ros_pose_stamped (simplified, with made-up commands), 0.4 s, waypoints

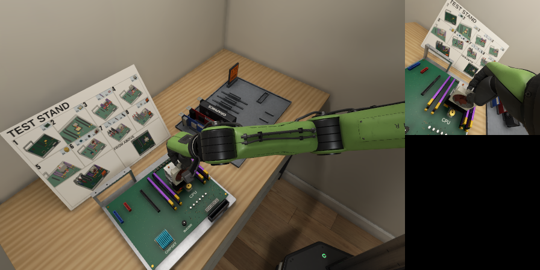R 523 -494 164, 3 -7 -100, 42 -91 7, 4, tips 16 37 124, 23 56 126, 5 56 125, -10 43 56. Base. Camera 583 -139 730, -21 -59 -78, -94 34 0
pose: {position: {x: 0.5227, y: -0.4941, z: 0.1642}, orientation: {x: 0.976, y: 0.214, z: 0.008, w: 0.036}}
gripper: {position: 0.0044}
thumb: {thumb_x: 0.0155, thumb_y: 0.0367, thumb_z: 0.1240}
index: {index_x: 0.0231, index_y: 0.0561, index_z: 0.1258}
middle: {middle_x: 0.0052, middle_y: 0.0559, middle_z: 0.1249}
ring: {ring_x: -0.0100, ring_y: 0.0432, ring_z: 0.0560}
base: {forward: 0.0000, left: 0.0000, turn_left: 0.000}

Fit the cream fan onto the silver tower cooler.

pose: {position: {x: 0.5229, y: -0.4944, z: 0.1555}, orientation: {x: 0.976, y: 0.213, z: 0.008, w: 0.036}}
gripper: {position: 0.0000}
thumb: {thumb_x: 0.0185, thumb_y: 0.0587, thumb_z: 0.1160}
index: {index_x: 0.0208, index_y: 0.0429, index_z: 0.1206}
middle: {middle_x: 0.0052, middle_y: 0.0442, middle_z: 0.1183}
ring: {ring_x: -0.0100, ring_y: 0.0433, ring_z: 0.0560}
